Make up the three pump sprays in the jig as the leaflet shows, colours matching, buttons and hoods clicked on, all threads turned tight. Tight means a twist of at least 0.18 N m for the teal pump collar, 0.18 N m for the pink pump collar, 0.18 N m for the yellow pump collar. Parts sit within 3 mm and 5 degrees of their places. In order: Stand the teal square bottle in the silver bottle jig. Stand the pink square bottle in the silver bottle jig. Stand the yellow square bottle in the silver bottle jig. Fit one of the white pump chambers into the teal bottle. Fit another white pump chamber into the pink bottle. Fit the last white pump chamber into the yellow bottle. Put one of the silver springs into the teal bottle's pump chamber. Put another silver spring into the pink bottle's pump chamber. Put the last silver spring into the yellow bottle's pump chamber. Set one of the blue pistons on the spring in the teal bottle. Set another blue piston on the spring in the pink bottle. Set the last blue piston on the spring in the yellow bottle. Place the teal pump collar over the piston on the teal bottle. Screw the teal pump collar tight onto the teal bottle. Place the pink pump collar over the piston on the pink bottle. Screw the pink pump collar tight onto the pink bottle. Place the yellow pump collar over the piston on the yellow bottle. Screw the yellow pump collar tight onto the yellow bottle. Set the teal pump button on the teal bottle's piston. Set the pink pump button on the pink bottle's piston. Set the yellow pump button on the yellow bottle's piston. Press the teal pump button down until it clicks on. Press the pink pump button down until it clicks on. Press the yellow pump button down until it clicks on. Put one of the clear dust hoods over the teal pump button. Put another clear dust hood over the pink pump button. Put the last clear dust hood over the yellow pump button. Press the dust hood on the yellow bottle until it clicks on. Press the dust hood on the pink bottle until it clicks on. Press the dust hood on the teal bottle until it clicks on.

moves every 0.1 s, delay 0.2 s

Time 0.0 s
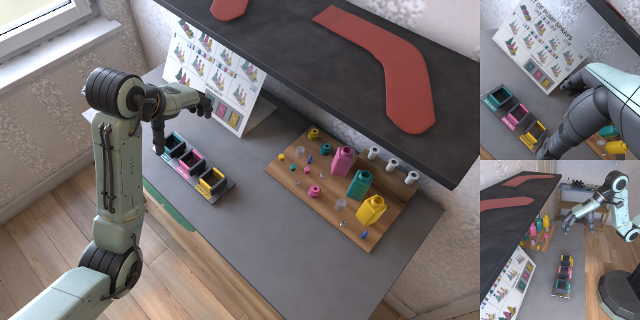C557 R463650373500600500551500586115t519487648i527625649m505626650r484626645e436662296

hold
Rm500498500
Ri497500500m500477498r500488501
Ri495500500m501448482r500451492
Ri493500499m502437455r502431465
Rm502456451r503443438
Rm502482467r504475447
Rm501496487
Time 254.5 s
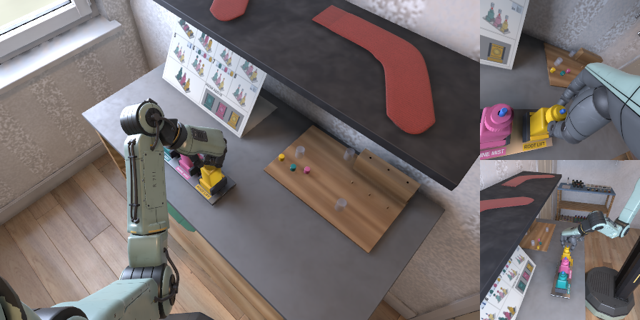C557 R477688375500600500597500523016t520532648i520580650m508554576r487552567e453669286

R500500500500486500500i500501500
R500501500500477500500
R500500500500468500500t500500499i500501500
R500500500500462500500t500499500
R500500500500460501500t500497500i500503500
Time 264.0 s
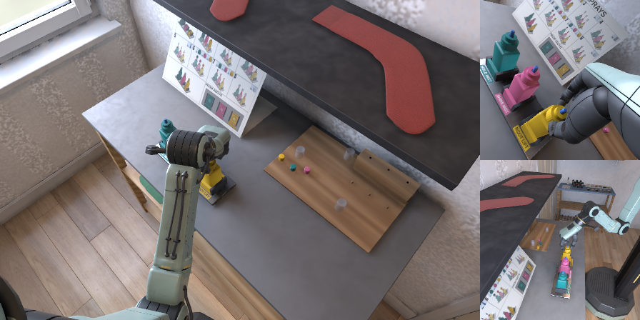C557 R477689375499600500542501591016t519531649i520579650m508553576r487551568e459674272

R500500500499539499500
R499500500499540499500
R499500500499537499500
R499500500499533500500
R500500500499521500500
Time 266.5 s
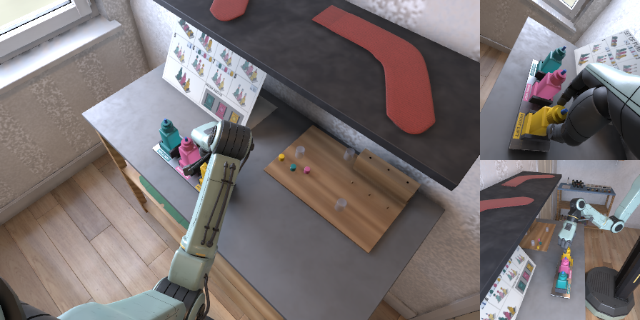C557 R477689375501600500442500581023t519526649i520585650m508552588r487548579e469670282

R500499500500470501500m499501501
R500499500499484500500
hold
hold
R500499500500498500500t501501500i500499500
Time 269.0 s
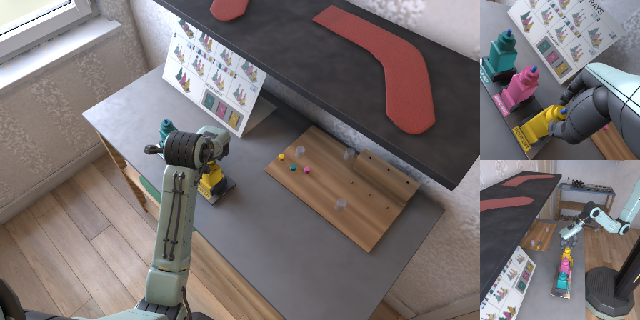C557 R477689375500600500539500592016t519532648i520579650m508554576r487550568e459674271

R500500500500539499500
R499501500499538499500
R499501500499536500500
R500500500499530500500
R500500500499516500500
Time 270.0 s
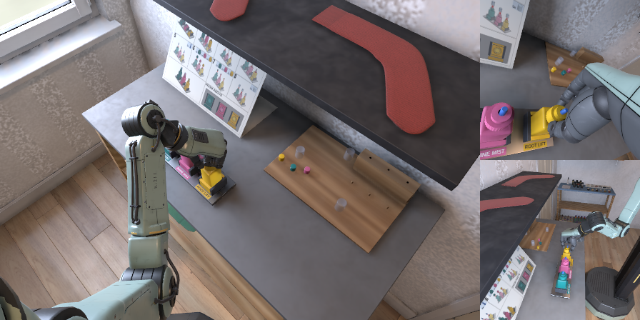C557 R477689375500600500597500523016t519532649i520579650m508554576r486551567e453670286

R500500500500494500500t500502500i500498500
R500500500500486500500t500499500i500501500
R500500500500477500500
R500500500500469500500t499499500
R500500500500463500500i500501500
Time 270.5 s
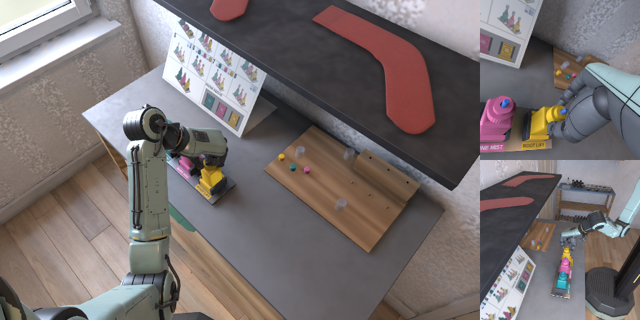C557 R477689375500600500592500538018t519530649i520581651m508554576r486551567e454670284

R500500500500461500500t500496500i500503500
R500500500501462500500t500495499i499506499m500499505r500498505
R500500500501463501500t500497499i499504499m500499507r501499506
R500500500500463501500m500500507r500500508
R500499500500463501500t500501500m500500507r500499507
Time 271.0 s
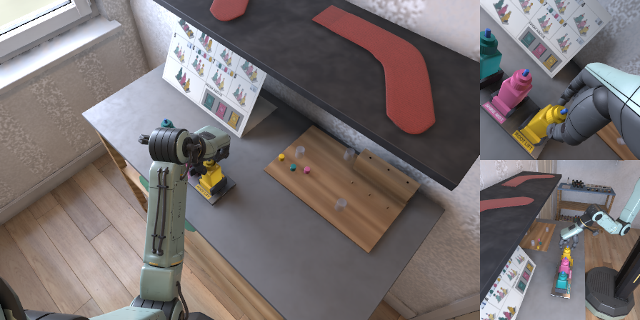C557 R477689375501600499546500589024t519526649i520585650m508553579r486550570e458674273

R500500500501463501500i500499500m500500506
R501500501501463501500m500499504r501499503
R500500501500462500500m499500502
R500500500500460500500m499500502r500500501
R500500500499458501500
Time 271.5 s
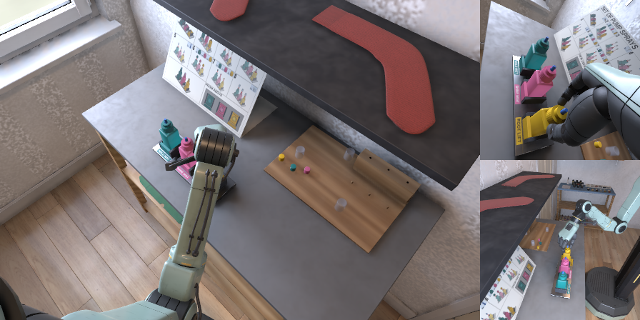C557 R477689375501600500470500595024t519526649i520586650m508552588r487549579e465672276

R500499500499460501500
R500499500499465501500
R500499500499477501500
R500499500500490501500
R500499499500498500500
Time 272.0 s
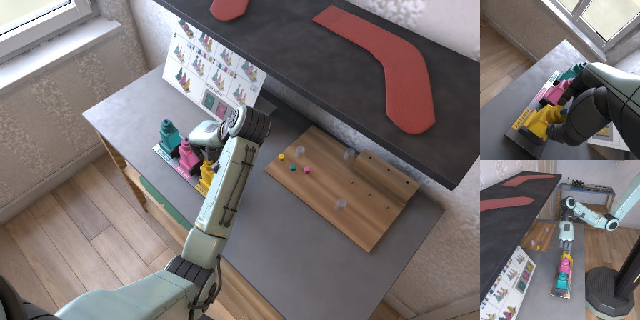C557 R477689375500600500418500557024t519526649i520586650m508552590r486549579e473666290

R500500499
Ri500501500
Rt500504500i500497500
Rt500505500i500496500
R500500499
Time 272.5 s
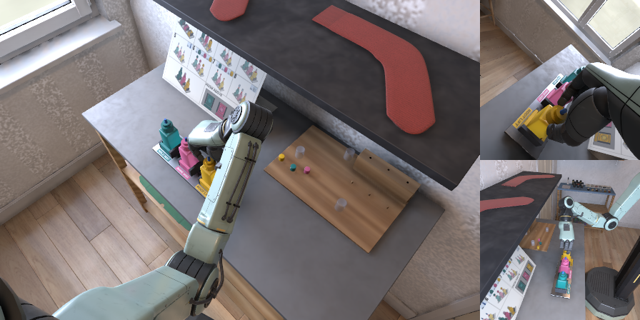C557 R477689375500600500417500555024t519526649i520586650m508552590r486549579e474666290

Rt500504500i500496500
Rt500504500i500496500
Rt501500500i500496500
Rt501507498i501493498m500500499
Rt502520495i503481495m500500497r500500497
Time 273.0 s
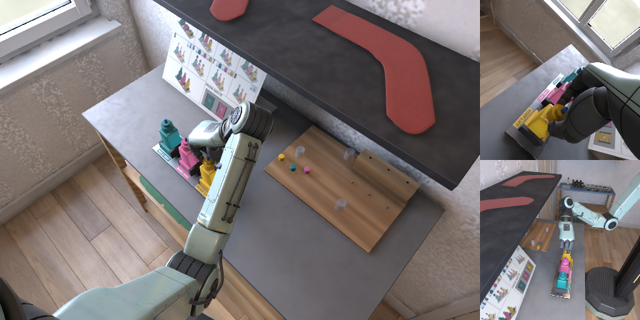C557 R477689375500600500417500555016t519532649i520582650m508552590r486549579e474666290

Rt503531490i505472490m500500496
Rt503531489i505471489m500500496r500500496
R500500500500503500500t503532489i505469489m500500496r500500497
R500499500500506500500m500500496r500500497
R500499500500508500500m500500496r500501497
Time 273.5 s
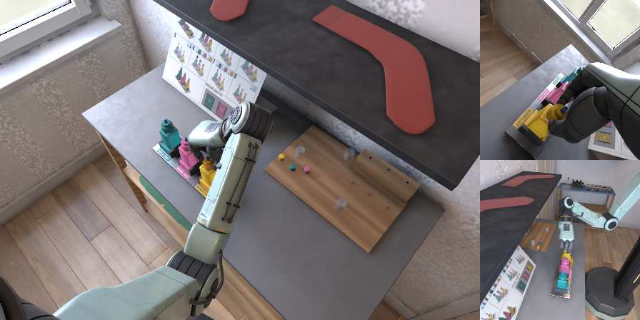C557 R477689375500600500418500557013t520534648i522580650m508552584r486549575e473666289

R500500500500509500500m500500496r500501497
R500500500500509500500
R500500500500508500500t505532489m501500497r500501497
R500500500500510500500
R501500500500513500500t507532489m500501498r500501497
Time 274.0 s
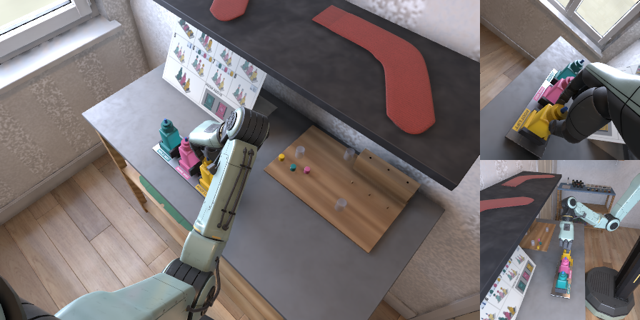C557 R477689375500600500427500568013t518534648i523580650m508552579r486550571e472668287

R500500499500514500500
R500500499500514500500
R500500500501514500500
R500500500500515500500
R500500500500519499500
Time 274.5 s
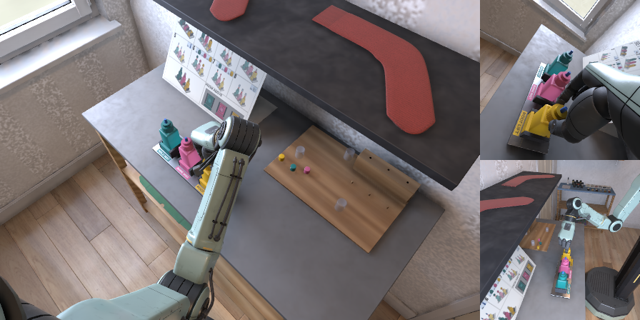C557 R477689375500600500446500584014t519534648i523580650m508553577r486551567e469670282

R500500500500528499500
R500500500500534500500
R500500500500528500500t507532488m500501499r500501500
R500500500500518499500
R500500500500513499500
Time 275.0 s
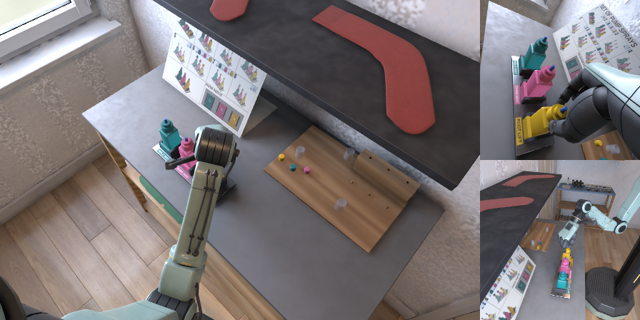C557 R477689375500600500495500600014t519534648i523580650m508554576r486551567e463673273

R500500499500512500500
R500500499500512500500
R500500500500512500500
R499500500500512500500
R500500500500514499500
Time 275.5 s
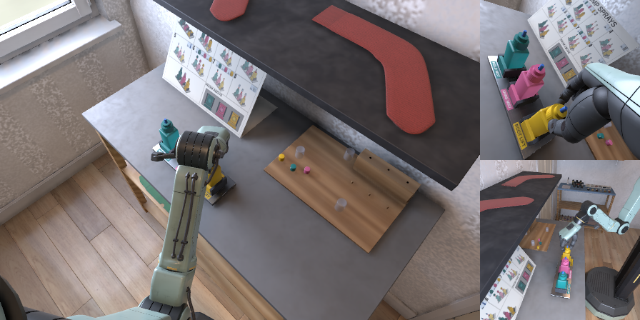C557 R477689375500600500519500598014t520534648i523580650m508554576r486552567e460674271

R500500500500517499500
R500500499500518500500
R500500499500519500500t507531489
R500500500500517500500
R500500500499512500500
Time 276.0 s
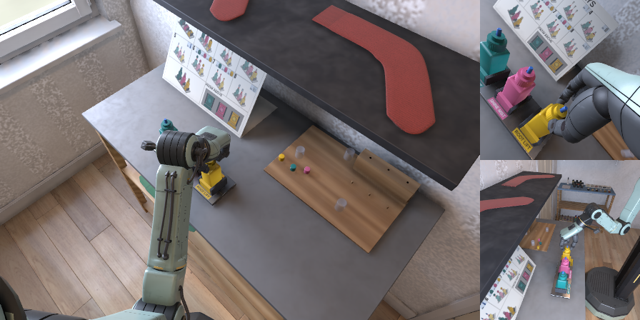C557 R477689375500600500549500587014t521534648i523580650m508554576r486552567e458674271

R500500500499508500500
R500500500500506500500
R500500500500506500500
R500500500500507500500
R500500500500507500500
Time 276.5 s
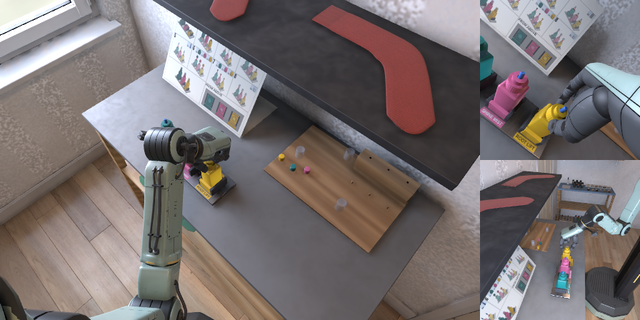C557 R477689375500600500562500578014t520534648i523580650m508554576r486552567e457674273

R500500500499507500500
R501500500499507500500t510532488
R500500500500507500500
R500500500500498500500
hold
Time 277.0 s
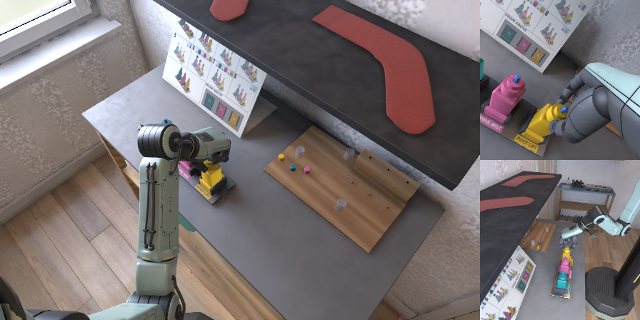C557 R477689375500600500572500569014t518534648i524580650m508554576r486552567e456673275

Rt511532488
hold
hold
R500500500500509500500
R500500500500516500500
R500500500500512500500
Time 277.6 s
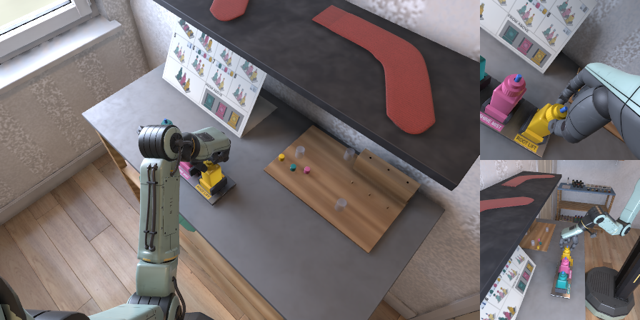C557 R477689375500600500570500572014t519534648i523580650m508554576r486552567e456673275

Rt513532488
hold
hold
R501500500499509500500
R500500500499516500500t515532488
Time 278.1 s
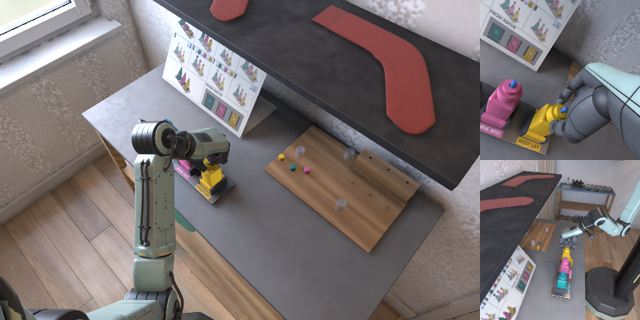C557 R477689375500600500578500562014t518534648i524580650m508554576r486552567e455673276

R500500500500512500500
hold
hold
Rt513525492i501475491
Rt504509498i499492498
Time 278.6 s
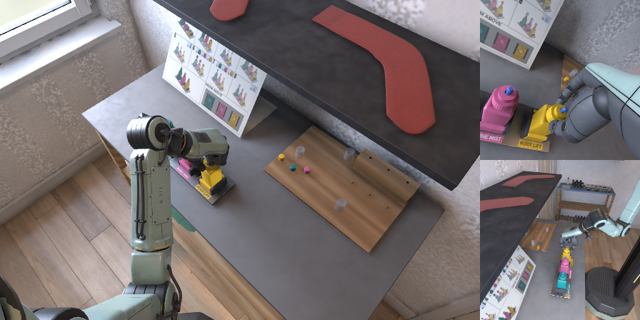C557 R477689374500600500586500551014t518534648i524579650m508554576r486552567e455672279

Rt500499500i500501500
hold
R500499500t501500500i500501500
R500496500t501500500i500501500
R501487498t501498500i500502500
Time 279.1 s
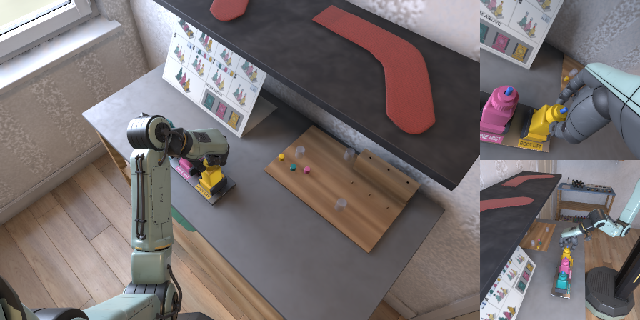C557 R477689375500600500586500550017t516532649i524581650m508554576r486552567e455672279

R505478495t502493500i499506500m500499504r500498503
R516479491500501500500t502494500i497506500m500498508r500497507
R528486490t502497500i497503500m500498509r500497508
R539498496500501500500t501500500i497499500m500500507r500499507
R545510504m500500505r500500505
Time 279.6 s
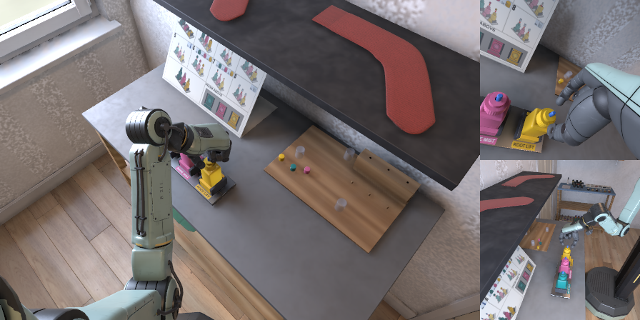C557 R482681372500600500587500549026t519525649i522588650m508552582r486549573e457671281

R546518509500501499500m500500504
R545522512r500500502
R544524514
R543525514501501499500
R543525515
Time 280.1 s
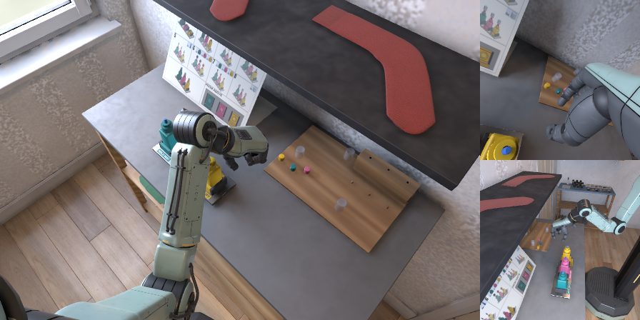C557 R506689375500600500588500548024t519526649i520587650m508552589r486549579e464670283

R543526515501501499500
R543526515
R541525514501501499500
R535522512
R527518509
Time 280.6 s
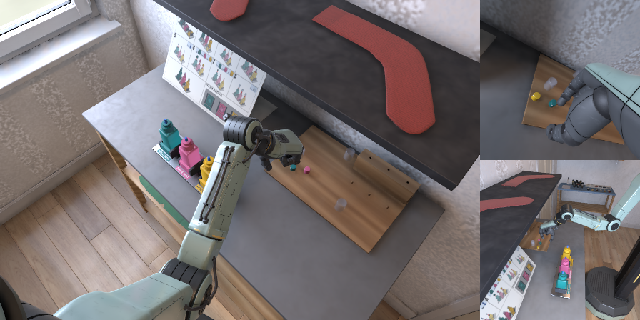C557 R530703383500600500588500547024t519526649i520587650m508552589r486549580e473666289

R514510505
R504503502
hold
hold
hold
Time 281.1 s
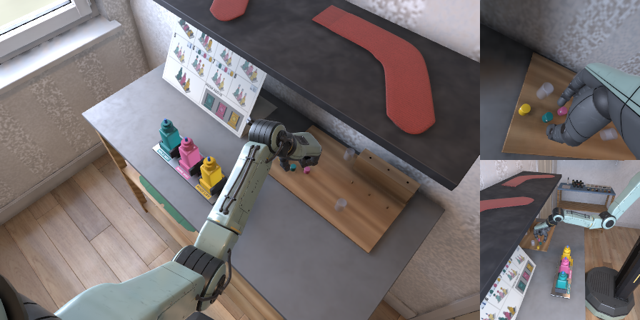C557 R540709386501600500589499546024t519526649i520587650m508552589r486549580e477665292

R498507502t500502500i500497500
R497514504t500505500i500494500
R497514503
R499510502t500504500
Rt500506499i501492498m500500499r500500499
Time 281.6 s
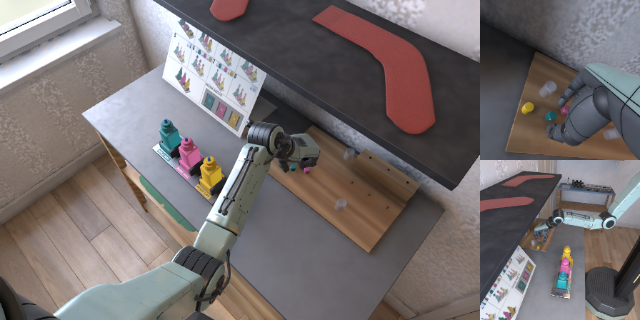C557 R539713387501600500589499546019t519529649i520583650m508552589r486549580e476665292

R500501500t500499500i500499500m500501500r500499500
Rt500500501
Rt500499501m500500501r500500501
Rt500501500i500498500
Rt500504500i501494500
Rt500506500i501494500
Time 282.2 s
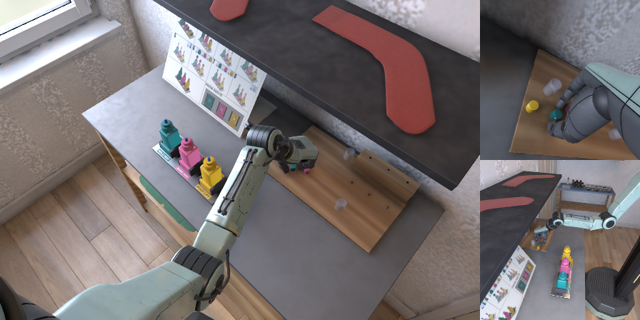C557 R539715388501600501589499546015t519532649i520580650m508553589r486548580e476665292

R500500499t500506500i501494500
Rt500506500i501494500
Rt500505500i501494500
Rt500502499i500497499
Rt500506497i500494497m500500498r500500498
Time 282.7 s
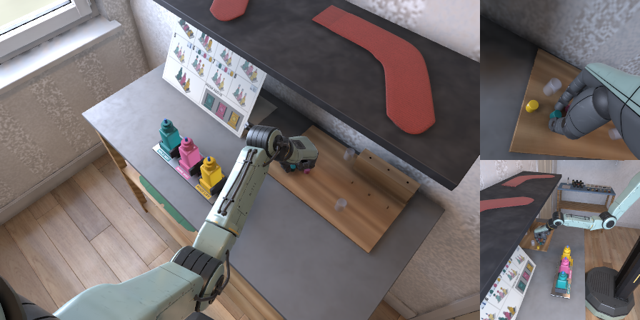C557 R539715387501600501589499546005t520538649i522572651m508552590r486548580e476665292

Rt501510496i501490496m500499496r500500496
Rt501511497
R499498500m500500496r500500496
R493488502500500499500m500500496r500500497
R485477504500499499500m500500496r500500497
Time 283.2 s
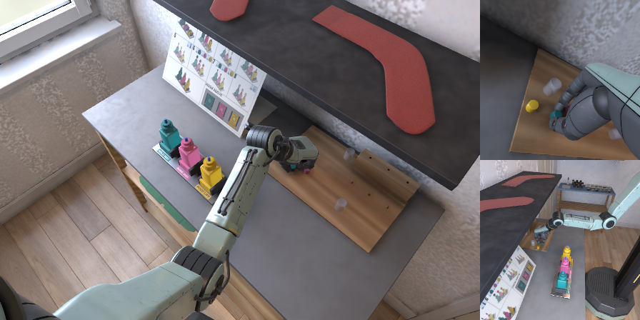C557 R539715387501600501589499546003t519539648i521571650m508552586r486548577e476665292

R471473507498497498500m500500496r500501497
R458475510496495497500
R452478512495493497500m500500496r500501497
R451480512495493497500
R450481512496494497500m500501497r500501497
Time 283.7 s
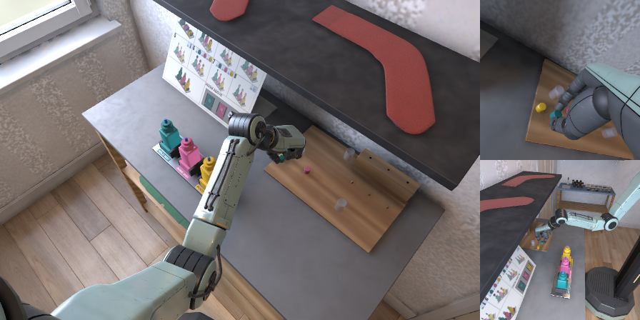C557 R524703391505600498586497551003t519539648i521571650m508552580r486549572e470665294

R450482512496494497500
R450482512496494497500
R450482512496494497500m500501499r500501499
R450481512495494498500
R451481512495494498500
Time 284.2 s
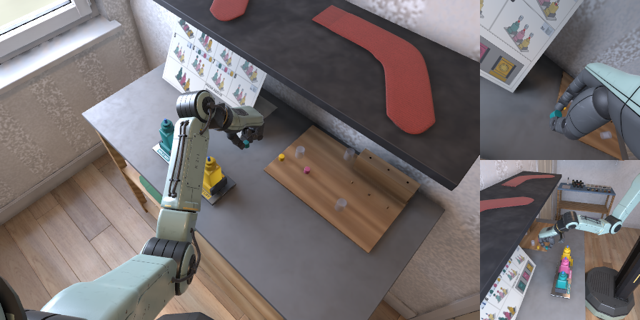C557 R497692397513599491579495561003t519540648i521571650m508553576r486551568e459663299

R451482512496493497500
R451483511496493497500
R451482511496494497500
R450482511496494497500
R450483512496494497500
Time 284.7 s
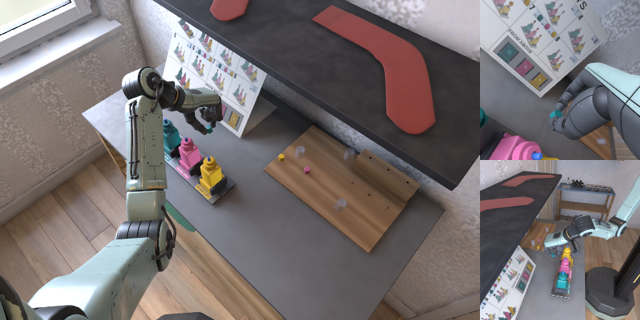C557 R473683403519597486571496570004t519540648i521571650m508554576r486551567e450658306

R451485512496494498500
R458489510497496499500
R467493507
R482497503500499500500
R495499501
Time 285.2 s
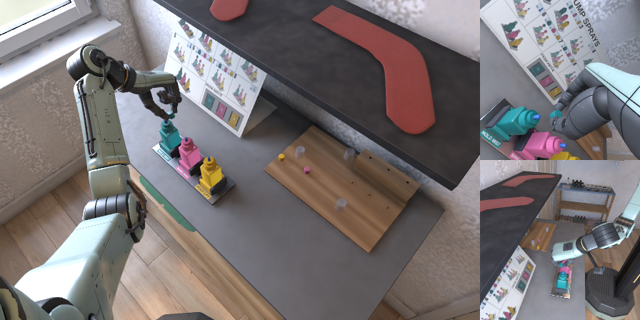C557 R445674409526595481564498577004t519540648i521571650m508554576r486551567e435648316

hold
hold
R501506500499500501500
R501511501
R501510501500500501500
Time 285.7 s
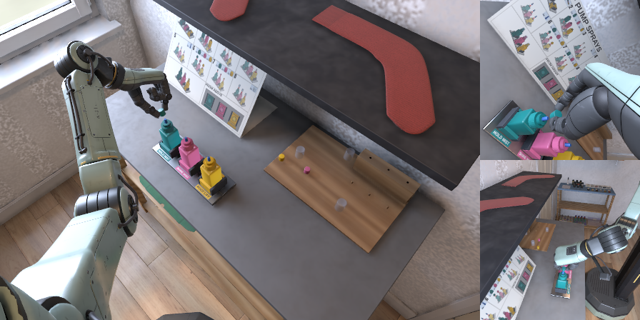C557 R442674410527595481563498578004t519540648i521571650m508554576r486551567e434648317

R501506500
R501503499501500501500
R502501498502500503500
R504501497505500507500
R506501496508500510500
